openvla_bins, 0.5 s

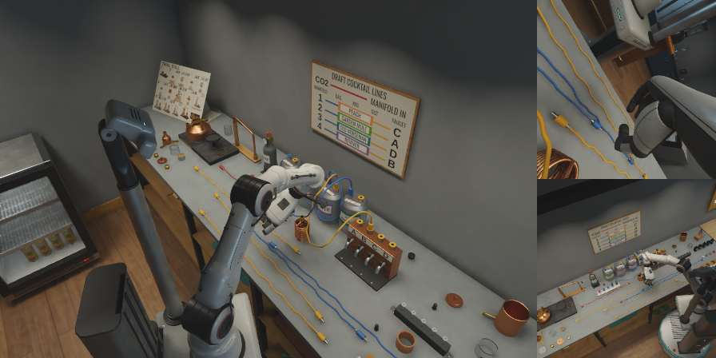R 24 199 1518, -21 50 84, -71 51 -49, 18, tips 24 39 155, 24 95 156, 9 62 105, -14 57 94, -30 56 84. Base. Camera 2029, -6 -79 -61

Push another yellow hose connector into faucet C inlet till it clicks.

118 133 129 122 133 142 33 128 128 128 128 128 128 128 128 128 128 128 128 128 128 128 128 128 128
